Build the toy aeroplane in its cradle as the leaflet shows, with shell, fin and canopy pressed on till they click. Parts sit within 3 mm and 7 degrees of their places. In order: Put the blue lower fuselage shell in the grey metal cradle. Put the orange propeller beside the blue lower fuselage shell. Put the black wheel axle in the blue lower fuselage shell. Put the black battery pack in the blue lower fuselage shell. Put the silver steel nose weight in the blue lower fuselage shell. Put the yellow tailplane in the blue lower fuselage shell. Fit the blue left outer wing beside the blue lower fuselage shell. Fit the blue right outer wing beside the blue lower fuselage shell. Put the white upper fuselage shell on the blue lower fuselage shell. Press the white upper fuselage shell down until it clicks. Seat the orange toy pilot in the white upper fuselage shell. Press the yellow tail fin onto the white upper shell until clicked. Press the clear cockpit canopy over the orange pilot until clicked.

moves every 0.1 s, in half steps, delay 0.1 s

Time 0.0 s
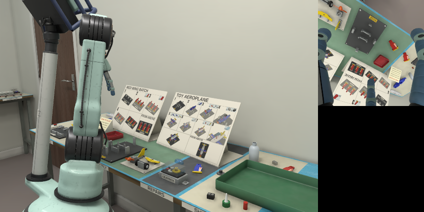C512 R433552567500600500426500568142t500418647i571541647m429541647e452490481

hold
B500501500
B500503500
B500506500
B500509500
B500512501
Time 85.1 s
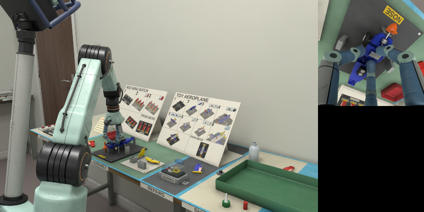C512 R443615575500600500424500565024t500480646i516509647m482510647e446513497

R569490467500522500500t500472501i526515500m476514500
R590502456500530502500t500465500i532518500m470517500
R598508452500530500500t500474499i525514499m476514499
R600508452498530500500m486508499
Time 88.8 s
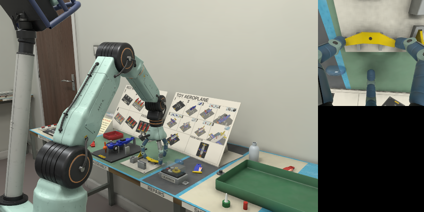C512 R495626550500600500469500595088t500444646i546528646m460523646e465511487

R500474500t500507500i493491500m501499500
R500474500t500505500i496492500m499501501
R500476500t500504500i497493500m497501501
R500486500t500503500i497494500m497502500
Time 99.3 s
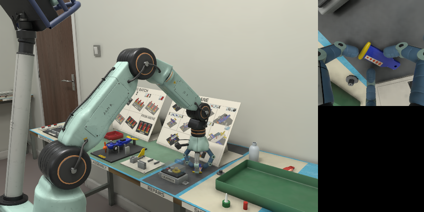C512 R539630523500600500520500598048t500468633i528516633m473516632e484516479

R500512500
R500516500
R500512500
hold
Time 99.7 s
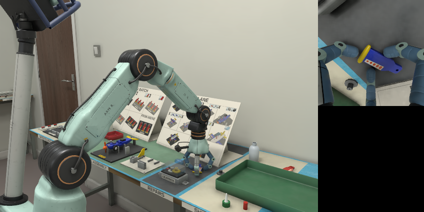C512 R539633523500600500520500598048t500468633i527516632m473516632e485517479

Rt500504500i496498500m504498500
hold
Ri496497500m504498500
Rt500505500i496498500m504498500
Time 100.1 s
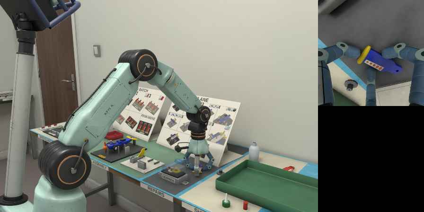C512 R539633523500600500520500598041t500471632i524514632m476514632e485517479

Rt500506500i496498500m504498500
Ri496498500m504498500
Rt500500499i498499499m502499499
Rt500501498i496497497m504497497
R500500500
R500492500i496498498m504498498
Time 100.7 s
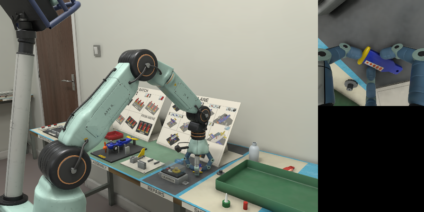C512 R539633523500600500520500598035t500475632i522513632m478512632e485517479

R500482500m504499498
R500474500
R500472500
R500474500
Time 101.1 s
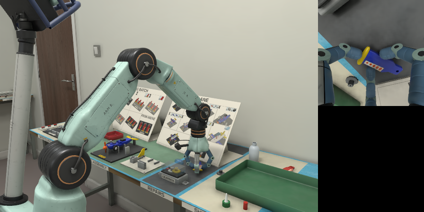C512 R539629523500600500520500598034t500475632i522512632m478512632e483515478

R500478500
R500486500
hold
hold
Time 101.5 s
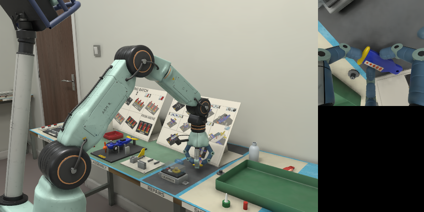C512 R539625523500600500520500598034t500475632i522512632m478512632e482514477

hold
R498482502
R492464506500502500500
R475464517500510500500
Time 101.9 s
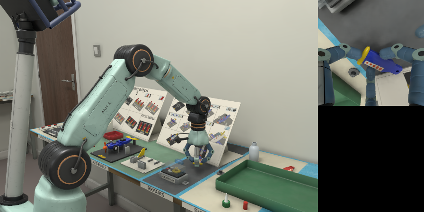C512 R538621524500600500521500598034t500475632i522512632m478512632e480512476

R455474530500520500500
R436486541500536500500
R424492549500550502500
R418494554500552502500
